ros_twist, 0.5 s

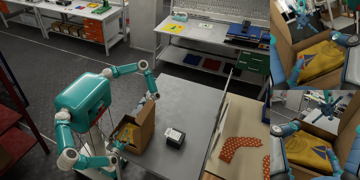R 401 -101 957, -15 99 -3, 91 12 -40, 70, tips 0 -42 123, 96 0 108, 0 42 123, -93 0 111. L 411 163 958, -21 -98 -3, -89 17 41, 70, tips 0 42 123, 96 0 108, 0 -42 123, -96 0 108. Base. Camera 892 -790 2131, -36 66 -66, 89 46 -3

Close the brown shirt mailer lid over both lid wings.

right_twist: {linear: {x: 0.013, y: 0.000, z: -0.035}, angular: {x: -0.13, y: 0.05, z: 0.04}}
right_gripper: {position: 0.070}
right_thumb: {thumb_x: 0.000, thumb_y: 0.000, thumb_z: 0.000}
right_index: {index_x: 0.000, index_y: 0.000, index_z: 0.000}
right_middle: {middle_x: 0.000, middle_y: 0.000, middle_z: 0.000}
right_ring: {ring_x: 0.000, ring_y: 0.000, ring_z: 0.000}
left_twist: {linear: {x: 0.013, y: -0.002, z: -0.035}, angular: {x: 0.13, y: 0.03, z: -0.04}}
left_gripper: {position: 0.071}
left_thumb: {thumb_x: 0.000, thumb_y: 0.000, thumb_z: 0.000}
left_index: {index_x: 0.000, index_y: 0.000, index_z: 0.000}
left_middle: {middle_x: 0.000, middle_y: 0.000, middle_z: 0.000}
left_ring: {ring_x: 0.000, ring_y: 0.000, ring_z: 0.000}
cmd_vel: {linear: {x: 0.000, y: 0.000}, angular: {z: 0.000}}
